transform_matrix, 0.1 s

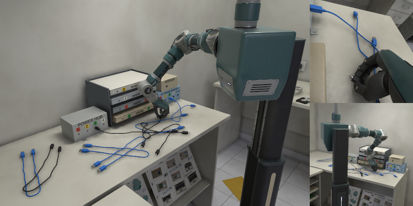R 261 -524 16, 8 -20 -98, -99 -8 -6, 9, tips 15 34 123, 23 59 125, 6 57 124, -9 40 60, -21 40 55. Base. Camera 424 786 639, -9 -92 -38, -99 10 -1
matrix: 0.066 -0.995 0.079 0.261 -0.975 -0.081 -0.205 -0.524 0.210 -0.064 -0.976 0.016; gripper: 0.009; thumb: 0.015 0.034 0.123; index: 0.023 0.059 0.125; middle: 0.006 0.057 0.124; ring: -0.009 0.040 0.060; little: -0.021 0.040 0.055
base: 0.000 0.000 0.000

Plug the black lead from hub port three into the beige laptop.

matrix: 0.066 -0.995 0.079 0.262 -0.976 -0.081 -0.204 -0.524 0.209 -0.064 -0.976 0.017; gripper: 0.000; thumb: 0.017 0.051 0.117; index: 0.022 0.049 0.121; middle: 0.006 0.050 0.121; ring: -0.009 0.041 0.057; little: -0.021 0.040 0.053
